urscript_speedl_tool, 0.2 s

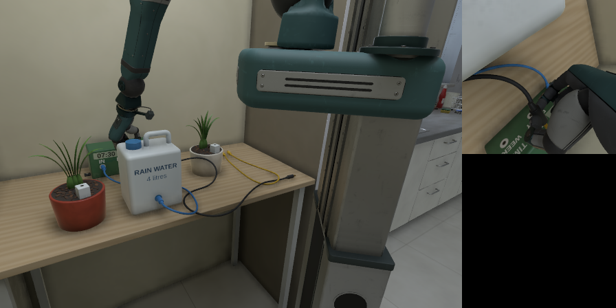R -342 331 915, 16 78 60, -77 48 -42, 3, tips 16 31 107, 19 54 109, 7 45 63. Base. Camera 466, 1 35 94, 100 -4 0

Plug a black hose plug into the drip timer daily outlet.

speedl(in_tool([0.009, 0.221, 0.026, -0.03, -0.05, -0.48]), a=5)
rq_move(255)
set_thumb([0.000, 0.000, 0.000])
set_index([0.000, 0.000, 0.000])
set_middle([0.000, 0.000, 0.000])
set_base([0.000, 0.000, 0.00])
